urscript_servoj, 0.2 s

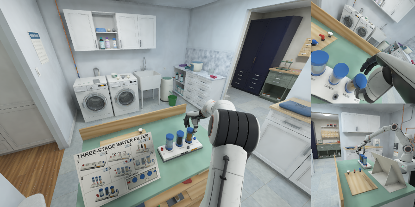R joints 32 27 89 25 44 -74, 687 -272 1026, 0 -1 -100, 99 11 0, 63, tips 22 24 176, 34 108 178, 9 108 178, -14 57 94, -30 55 84. Torso joints 550. Base. Camera 31 137 1644, 86 -18 -48, -20 -98 0
servoj([0.5536, 0.4794, 1.5567, 0.4372, 0.7760, -1.2923])
rq_move(138)
set_thumb([0.022, 0.024, 0.176])
set_index([0.034, 0.108, 0.178])
set_middle([0.009, 0.108, 0.178])
set_ring([-0.014, 0.057, 0.094])
set_little([-0.030, 0.055, 0.084])
set_torso([0.550])
set_base([0.000, 0.000, 0.0000])

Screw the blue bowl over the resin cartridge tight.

servoj([0.5931, 0.5736, 1.4130, 0.4267, 1.0502, -1.6569])
set_thumb([0.021, 0.024, 0.176])
set_index([0.034, 0.109, 0.178])
set_middle([0.009, 0.108, 0.177])
set_little([-0.031, 0.056, 0.084])
